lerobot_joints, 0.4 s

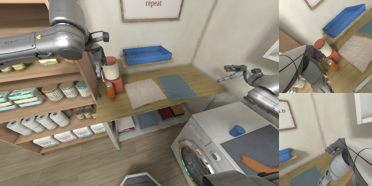R joints -19 75 16 111 32 -26 100, 590 -625 348, 73 37 -57, 61 -73 30, 104, tips 9 -10 133, 25 112 135, 6 113 135, -11 113 131. L joints 88 60 -58 130 72 -96 87, 581 114 441, 0 0 -100, -100 0 0, 104, tips 9 10 133, 25 -112 135, 6 -113 135, -11 -113 131. Torso joints 831. Base. Camera 137 -16 674, 72 -9 -69, -13 -99 0
{"right_j1.pos": -18.6, "right_j2.pos": 75.1, "right_j3.pos": 15.9, "right_j4.pos": 110.5, "right_j5.pos": 31.6, "right_j6.pos": -26.2, "right_j7.pos": 99.8, "right_grip.pos": 100, "right_thumb_x.pos": 8.8, "right_thumb_y.pos": -10.0, "right_thumb_z.pos": 133.1, "right_index_x.pos": 24.9, "right_index_y.pos": 112.3, "right_index_z.pos": 134.9, "right_middle_x.pos": 6.5, "right_middle_y.pos": 112.7, "right_middle_z.pos": 135.3, "right_ring_x.pos": -11.4, "right_ring_y.pos": 113.1, "right_ring_z.pos": 131.3, "left_j1.pos": 88.3, "left_j2.pos": 59.6, "left_j3.pos": -58.1, "left_j4.pos": 129.6, "left_j5.pos": 72.2, "left_j6.pos": -96.1, "left_j7.pos": 86.6, "left_grip.pos": 100, "left_thumb_x.pos": 8.8, "left_thumb_y.pos": 10.0, "left_thumb_z.pos": 133.1, "left_index_x.pos": 24.9, "left_index_y.pos": -112.4, "left_index_z.pos": 134.9, "left_middle_x.pos": 6.5, "left_middle_y.pos": -112.6, "left_middle_z.pos": 135.3, "left_ring_x.pos": -11.3, "left_ring_y.pos": -113.2, "left_ring_z.pos": 131.3, "t1.pos": 830.6, "forward.pos": 0.0, "left.pos": 0.0, "turn_left.pos": 0.0}

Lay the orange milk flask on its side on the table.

{"right_j1.pos": -18.6, "right_j2.pos": 75.0, "right_j3.pos": 16.2, "right_j4.pos": 111.3, "right_j5.pos": 31.2, "right_j6.pos": -27.1, "right_j7.pos": 100.1, "right_grip.pos": 100, "right_thumb_x.pos": 8.8, "right_thumb_y.pos": -9.9, "right_thumb_z.pos": 133.1, "right_index_x.pos": 24.9, "right_index_y.pos": 112.2, "right_index_z.pos": 134.9, "right_middle_x.pos": 6.5, "right_middle_y.pos": 112.7, "right_middle_z.pos": 135.4, "right_ring_x.pos": -11.4, "right_ring_y.pos": 113.0, "right_ring_z.pos": 131.4, "left_j1.pos": 88.0, "left_j2.pos": 60.4, "left_j3.pos": -57.8, "left_j4.pos": 130.0, "left_j5.pos": 72.3, "left_j6.pos": -95.7, "left_j7.pos": 86.4, "left_grip.pos": 100, "left_thumb_x.pos": 8.8, "left_thumb_y.pos": 10.0, "left_thumb_z.pos": 133.1, "left_index_x.pos": 24.9, "left_index_y.pos": -112.4, "left_index_z.pos": 134.9, "left_middle_x.pos": 6.5, "left_middle_y.pos": -112.6, "left_middle_z.pos": 135.3, "left_ring_x.pos": -11.3, "left_ring_y.pos": -113.2, "left_ring_z.pos": 131.3, "t1.pos": 830.6, "forward.pos": -11.4, "left.pos": 46.7, "turn_left.pos": 7.2}
